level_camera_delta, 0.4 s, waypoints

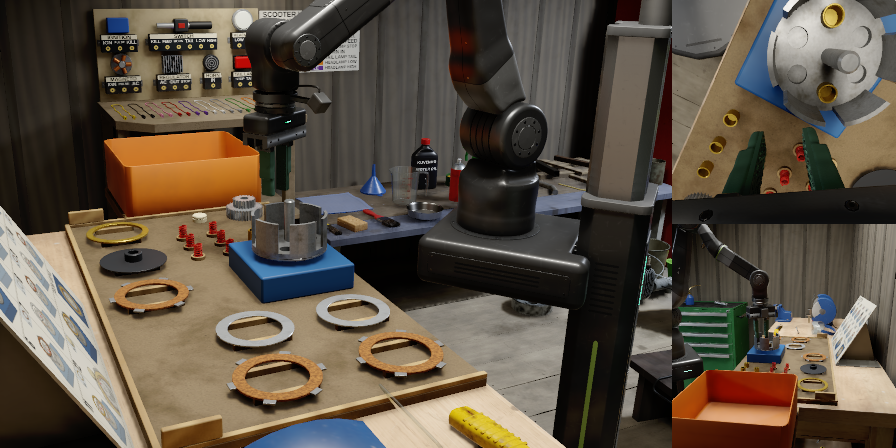R -92 335 1179, 0 100 0, -50 0 -86, 31. Base. Camera 1357, 1 32 95, 100 -2 0

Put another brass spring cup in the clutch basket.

R503579618500480500500
